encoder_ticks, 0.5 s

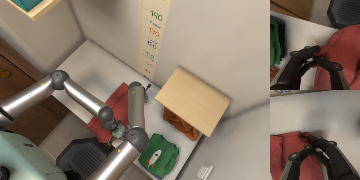R joints 91 9 -119 59 -59 7 -127, 686 -112 52, 17 -1 -99, 0 -100 1, 0, tips 0 -6 144, 23 -5 144, 0 11 148, -23 -5 144. L joints 79 0 -96 92 -68 -13 101, 421 -162 76, 3 -27 -96, -21 94 -27, 0, tips 0 4 142, 23 -1 144, 0 -12 147, -23 -1 143. Torso joints 743. Base. Camera 372 -292 1176, 28 21 -94, 62 -78 1
3080,2156,689,2714,1375,2130,609,0,0,-6,144,23,-5,144,0,11,148,-23,-5,144,2948,2045,956,3092,1271,1900,3195,0,0,4,142,23,-1,144,0,-12,147,-23,-1,143,743,0,0,2048

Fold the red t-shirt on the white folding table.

3080,2145,691,2708,1371,2131,613,0,0,6,139,23,-5,144,0,-2,144,-23,-6,143,2972,2125,961,3177,1284,1927,3142,0,0,-6,137,23,-1,143,0,0,143,-23,0,143,744,0,0,2048
